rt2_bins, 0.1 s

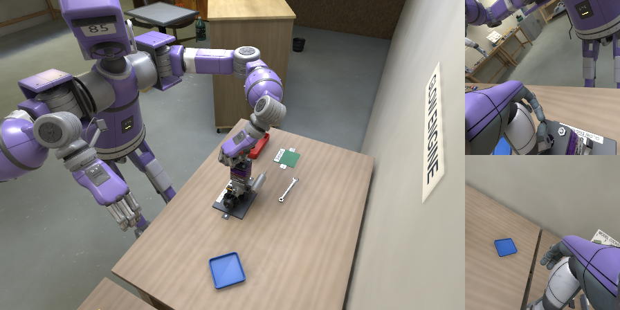R 428 -273 262, 0 0 -100, 100 -1 0, 69, tips 15 5 125, 21 89 125, 4 89 126, -12 89 122. L 479 85 158, 0 0 -100, 54 84 0, 0, tips 17 -36 106, 20 -56 108, 6 -45 63, -10 -43 56. Base. Camera 876 -425 796, -46 58 -68, 79 61 -1

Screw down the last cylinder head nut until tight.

0 128 128 128 128 128 128 71 128 128 128 128 128 128 128 128 128 128 128 128 127 128 128 127 129 86 255 128 128 128 128 128 128 128 128 128 128 128 128 128 128 128
